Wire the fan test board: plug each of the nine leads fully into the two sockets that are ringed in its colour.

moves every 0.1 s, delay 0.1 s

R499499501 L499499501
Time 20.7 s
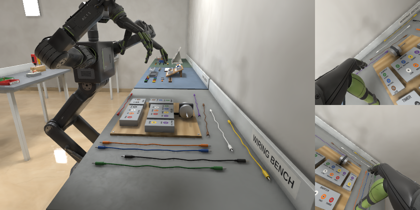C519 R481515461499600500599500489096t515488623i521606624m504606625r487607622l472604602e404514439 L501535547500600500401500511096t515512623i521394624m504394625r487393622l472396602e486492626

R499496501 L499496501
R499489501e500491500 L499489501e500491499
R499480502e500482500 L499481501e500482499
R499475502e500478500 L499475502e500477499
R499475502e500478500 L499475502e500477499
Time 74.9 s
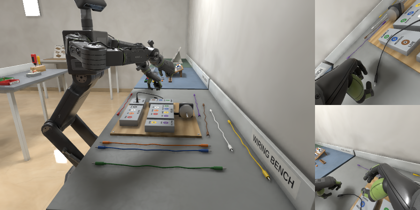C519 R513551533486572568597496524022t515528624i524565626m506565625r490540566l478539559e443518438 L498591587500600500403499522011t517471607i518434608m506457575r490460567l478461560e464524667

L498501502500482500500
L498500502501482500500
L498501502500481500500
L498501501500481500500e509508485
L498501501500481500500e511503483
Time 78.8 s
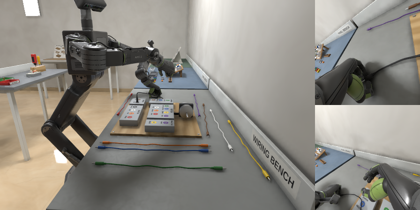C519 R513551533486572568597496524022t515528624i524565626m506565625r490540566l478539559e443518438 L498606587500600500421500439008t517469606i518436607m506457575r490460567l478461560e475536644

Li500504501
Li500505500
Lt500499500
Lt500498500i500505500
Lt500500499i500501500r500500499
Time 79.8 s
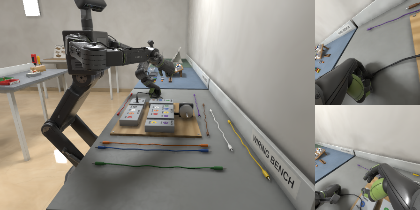C519 R513551533486572568597496524022t515528624i524565626m506565625r490540566l478539559e443518438 L498606587500600500421500439000t517464605i519443606m506457572r490460563l479461557e475536644

L500485501499500500500i501509496m500500497r500500497e502490503
L500479500498501500500t501491496i502509496m500500497r500500497l500500498e502487505
L501474498495503501500m500500497r500500497l500500498e500485511
R499499502 L502471495491506501500e497484516
R499497505 L504469491487508502500i501509495m500500497r500499498l500499498e494483520
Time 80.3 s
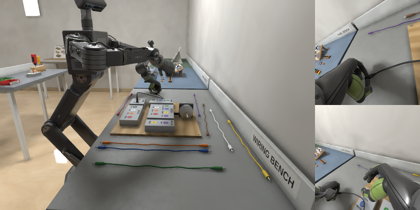C519 R513551533486572568597496524022t515528624i524565626m506565625r490540566l478539559e443518438 L499597585499600494419495442000t517464606i519443608m506457567r491460559l479461554e476531647

R498495511 L506469487485509503500e493484520
R497491519 L508470484484510502500e493485518
R496488526500499501500 L509473482484510502500m500499498r499499499l500499499e493490515
R496487530 L510474479484510503500e495493510
R497489531 L510476478484510503500
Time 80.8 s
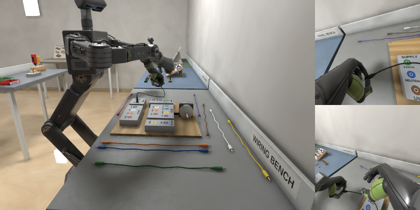C519 R512547542485572568597497524022t515528624i524565626m506565625r490540566l478539559e447516441 L503581576491594468411478461000t517464606i519444607m506456563r490459557l479459552e473523656

R498495524 L511478476484510502500m500499499r500499499l500499499
R499501515 L511479476484510502500
R500507505 L511479475484510502500
R501510497 L511479475484510502500
R501511493 L510480476484509503500
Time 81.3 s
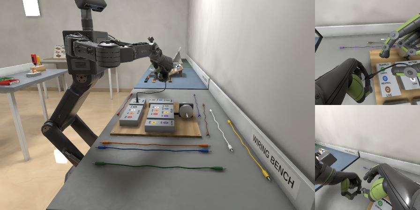C519 R512547550485572568597497525022t515528624i524565626m506565625r490540566l478539559e454516447 L509569561478580444407465487000t517464606i519444607m506455562r490458556l478458551e472522658

R501510492 L509481479485508503500
R500508494 L507484484489506501500
R500505497 L504489490493504500500e503499495
R499501499 L501495495496502500500
hold
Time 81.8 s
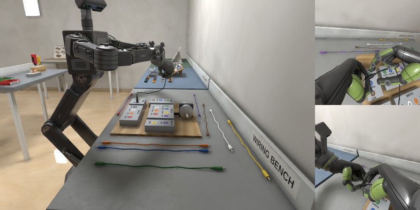C519 R513552547485571568597497524022t515528624i524565626m506565625r490540566l478539559e452519445 L513561552468567433408461505000t517464606i519444607m506455562r490458556l478458551e473524656

L499499501
hold
hold
hold
R499502502501502498500
R499504504502504497500
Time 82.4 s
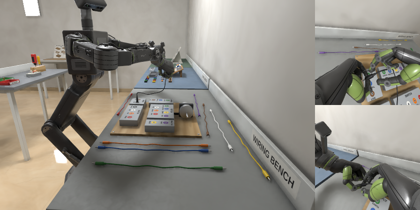C519 R513552547486571569597496524022t515528624i524565626m506565625r490540566l478539559e452519445 L513561552468566432408461506000t517464606i519444607m506455562r490458556l478458551e473524656

R498505504502504497500
R498505504502504497500e499506500
hold
hold
hold
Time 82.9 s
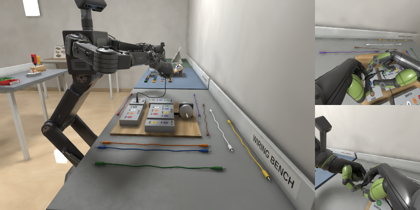C519 R513554549493570571598491518022t515528624i524565626m506565625r490540566l478539559e451522445 L513561552468566432408461506000t517464606i519444607m506455562r490458556l478458551e473524656

hold
Rt500503500i500497500m500497500
Rt500505500i500494500m500495500
Rt500505500i500494500m500495500
Rt500505500i500494500m500495500
Rt500504500i500494500m500495500
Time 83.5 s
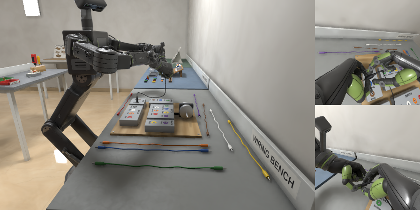C519 R513554549493570571598491518015t515531624i524562626m506562626r490540566l478539559e451522445 L513561552468566432408461506000t517464606i519444607m506455562r490458556l478458551e473524656

Rt500504500i500494500m500495500
Rt500504500i500494500m500494500
Rt499500500i499499499m500494500
Rt500503499i499495498m500498499
Rt501512497i498491497m500495497r500501498l500500499
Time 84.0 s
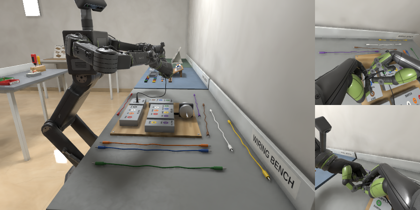C519 R513554549493570571598491518004t515535625i525555627m506555626r490540566l478539559e451522445 L513561552468566432408461506000t517464606i519444607m506455562r490458556l478458551e473524656

Rt501517495i498489497m500493496r500500497l501500497
R498499501r500500497
Rr500500497
Rr500500497l501500498
Rr500500497l500500498
